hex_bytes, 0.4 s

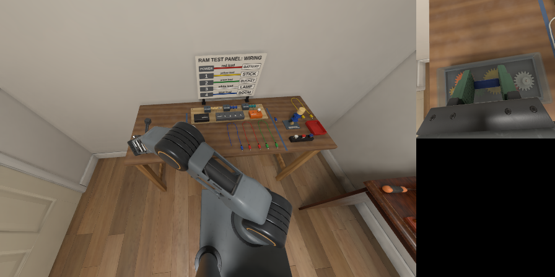R -310 638 455, -6 70 71, 100 -1 9, 43. Base. Camera 724, 0 82 58, 100 0 0

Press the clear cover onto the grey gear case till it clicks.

80080080080080080053F800800800
